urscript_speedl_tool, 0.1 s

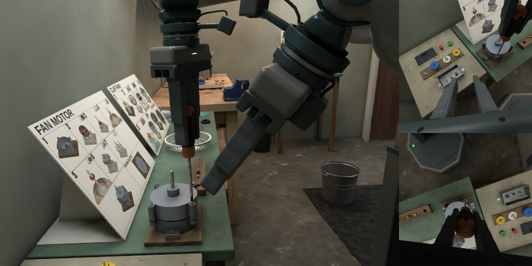R -32 173 536, 0 100 0, -48 0 -88, 32. L 18 174 357, -50 82 27, 47 0 88, 35. Base. Camera 403, -2 30 95, 100 5 0

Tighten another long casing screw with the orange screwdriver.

speedl(in_tool([0.000, 0.000, 0.000, -0.01, 0.00, 2.19]), a=5) # right
rq_move(211) # right
speedl(in_tool([0.000, 0.000, 0.000, 0.00, 0.00, 0.00]), a=5) # left
rq_move(185) # left
set_base([0.000, 0.000, 0.00])
